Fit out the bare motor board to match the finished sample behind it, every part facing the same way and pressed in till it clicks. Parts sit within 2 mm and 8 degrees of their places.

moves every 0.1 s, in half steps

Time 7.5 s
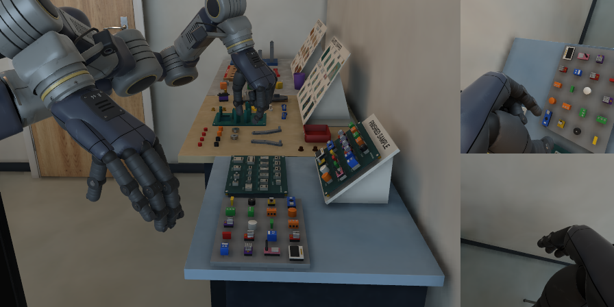C522 R470563373500600500590500456096t515488623i521606624m504606625r487607622l472604602e455537451 L508575494486597519428477566017t515476624i515431625m506456574r490460566l479461560e463560558

hold
hold
hold
hold
L493474489499506502500t500494500i499504500e507476498
L487452476494518500500e510452498
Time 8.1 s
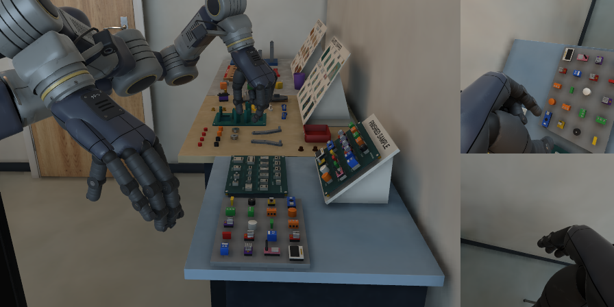C522 R470563373500600500590500456096t515488623i521606624m504606625r487607622l472604602e455537451 L508573494486597518429477567016t515475625i515431625m506456574r490460566l479461560e464558558

L478458455490536499500t500494500i500504500e512472495
L470480439484550500500t501497499i501503499e520506480
L468508432482556500500t501487496i502513496m500500498r500500498l500500498e519536474
L468536432481558497500t500497499i500503499m500500499r500500499l501500500
L470560439483552496500t501489497i501510498m500500498r500500498l500500499
